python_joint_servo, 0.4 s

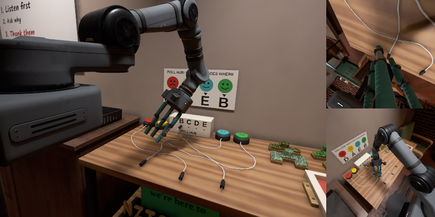R joints 20 -6 64 91 0 73 -101, 461 -27 84, -46 43 -77, 62 -47 -63, 45. Torso joints 838. Base. Camera -139 -351 356, 88 41 -24, 43 -90 2
arm.servo_j([0.355, -0.106, 1.116, 1.592, -0.006, 1.274, -1.767])
arm.gripper.move(0.045)
torso.move(0.838)
base.move(0.000, 0.000, 0.000)

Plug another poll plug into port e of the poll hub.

arm.servo_j([0.287, -0.205, 1.198, 1.503, -0.271, 1.387, -1.933])
